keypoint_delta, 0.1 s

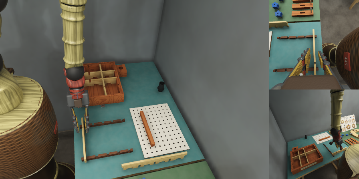R -187 776 550, 9 92 -37, -97 0 -24, 30. Base. Camera 1743, 5 68 73, 100 -8 0

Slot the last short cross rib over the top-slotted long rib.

R500507500 B500500500
